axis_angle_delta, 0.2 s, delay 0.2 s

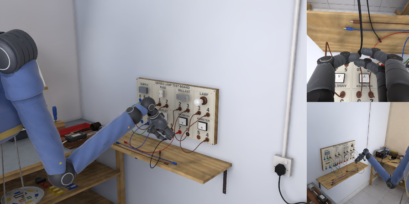R 753 -602 972, 52 -22 -82, 43 90 3, 0, tips 0 -7 158, 15 17 164, -15 0 157. Base. Camera -831 -1059 1577, 92 31 -24, 32 -95 -1

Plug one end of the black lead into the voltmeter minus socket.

position: 6.2 -2.2 -6.1; rotation: -0.46 0.06 0.89 3.9; thumb: 0.0 1.7 -1.2; index: 0.0 -2.2 -1.3; middle: 0.0 -1.0 -0.6
base: 0.0 0.0 0.0
